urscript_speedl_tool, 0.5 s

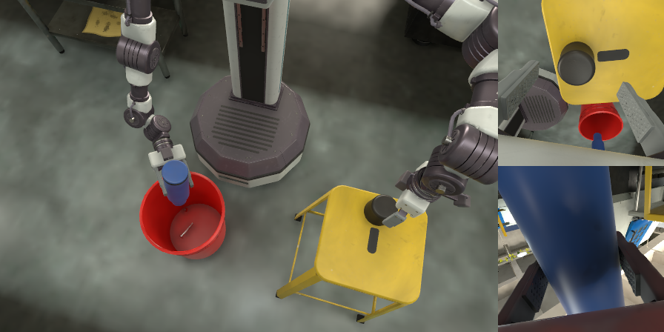R -243 1043 340, 38 3 -93, 91 16 38, 73. L 346 820 225, 0 100 0, -59 0 -81, 104. Camera 1604, -2 93 37, 100 2 0

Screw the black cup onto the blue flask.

speedl(in_tool([0.007, -0.037, 0.014, 0.15, 0.04, 0.41]), a=5) # right
rq_move(99) # right
speedl(in_tool([0.000, 0.000, 0.000, 0.00, 0.00, 0.00]), a=5) # left
rq_move(0) # left
